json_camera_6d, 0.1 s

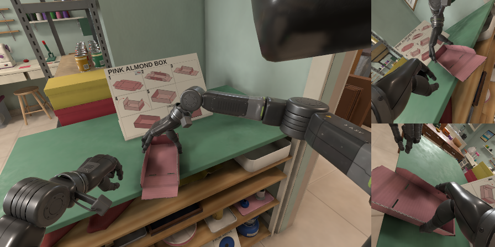R -81 95 698, 0 85 52, -100 -2 3, 96, tips 18 -14 122, 21 113 121, 4 109 125, -13 111 119, -27 99 105. L -189 159 548, 13 57 81, -22 82 -53, 0, tips 15 -36 124, 16 -58 125, 6 -44 75, -10 -40 66, -21 -40 59. Camera 1319, -7 -85 -52
{"right": {"position": [-0.081, 0.095, 0.698], "rotation": [-0.032, 0.519, -0.854, -0.999, -0.019, 0.026], "gripper": 0.096, "thumb": [0.018, -0.014, 0.122], "index": [0.021, 0.113, 0.121], "middle": [0.004, 0.109, 0.125], "ring": [-0.013, 0.111, 0.119], "little": [-0.027, 0.099, 0.105]}, "left": {"position": [-0.189, 0.159, 0.548], "rotation": [0.967, 0.112, -0.228, -0.220, 0.817, -0.533], "gripper": 0.000, "thumb": [0.015, -0.036, 0.124], "index": [0.016, -0.058, 0.125], "middle": [0.006, -0.044, 0.075], "ring": [-0.010, -0.040, 0.066], "little": [-0.021, -0.040, 0.059]}}

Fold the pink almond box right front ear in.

{"right": {"position": [-0.082, 0.097, 0.702], "rotation": [-0.153, 0.524, -0.838, -0.988, -0.081, 0.130], "gripper": 0.095, "thumb": [0.013, 0.016, 0.124], "index": [0.021, 0.084, 0.129], "middle": [0.005, 0.093, 0.127], "ring": [-0.012, 0.103, 0.121], "little": [-0.028, 0.100, 0.105]}, "left": {"position": [-0.191, 0.156, 0.584], "rotation": [0.978, 0.112, -0.175, -0.192, 0.808, -0.557], "gripper": 0.000, "thumb": [0.016, -0.035, 0.125], "index": [0.016, -0.058, 0.126], "middle": [0.006, -0.044, 0.074], "ring": [-0.010, -0.040, 0.067], "little": [-0.021, -0.040, 0.060]}}
